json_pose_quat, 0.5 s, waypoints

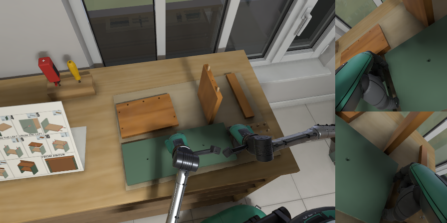R 424 -24 38, -1 -1 -100, 98 -20 0, 44, tips 10 7 124, 12 88 125, 7 44 75, -10 40 66, -22 39 60. L 471 172 37, -2 -7 -100, -99 15 1, 43, tips 8 -8 124, 12 -90 125, 6 -43 73, -10 -40 64, -21 -39 58. Base. Camera 206 349 880, 46 -20 -87, -39 -92 1
{"right": {"position": [0.424, -0.024, 0.038], "rotation": [0.003, 0.773, 0.634, -0.008], "gripper": 0.044, "thumb": [0.010, 0.007, 0.124], "index": [0.012, 0.088, 0.125], "middle": [0.007, 0.044, 0.075], "ring": [-0.010, 0.040, 0.066], "little": [-0.022, 0.039, 0.060]}, "left": {"position": [0.471, 0.172, 0.037], "rotation": [0.030, 0.650, -0.759, 0.019], "gripper": 0.043, "thumb": [0.008, -0.008, 0.124], "index": [0.012, -0.090, 0.125], "middle": [0.006, -0.043, 0.073], "ring": [-0.010, -0.040, 0.064], "little": [-0.021, -0.039, 0.058]}, "base": [0.000, 0.000, 0.000]}

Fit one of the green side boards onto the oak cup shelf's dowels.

{"right": {"position": [0.424, -0.018, 0.053], "rotation": [0.000, 0.767, 0.641, -0.003], "gripper": 0.045, "thumb": [0.019, 0.005, 0.125], "index": [0.017, 0.087, 0.126], "little": [-0.021, 0.038, 0.059]}, "left": {"position": [0.468, 0.164, 0.051], "rotation": [0.033, 0.643, -0.765, 0.022], "gripper": 0.044, "thumb": [0.015, -0.007, 0.124], "index": [0.015, -0.088, 0.126], "middle": [0.006, -0.043, 0.072]}}
